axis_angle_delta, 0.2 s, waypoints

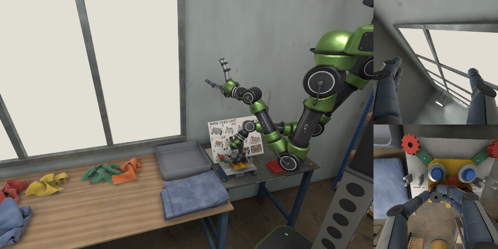R 459 207 135, 0 1 -100, -23 -97 -1, 16, tips 0 -19 144, 12 10 144, -12 18 147. L 562 327 688, 77 16 62, 60 13 -79, 126, tips 0 75 145, 12 -74 147, -12 -74 147. Base. Camera -219 1068 924, 73 -52 -45, -58 -81 -1

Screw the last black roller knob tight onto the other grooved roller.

right position: -0.5 0.0 0.1; rotation: -0.02 0.00 -1.00 4.9; gripper: 0.1; thumb: 0.0 2.0 -0.8; index: 0.0 -0.5 -0.2; middle: 0.0 -2.1 -0.8
left position: -0.1 0.0 0.1; rotation: 0.11 -0.99 -0.01 0.1; index: 0.0 0.0 0.0; middle: 0.0 0.0 0.0
base: 0.0 0.0 0.0
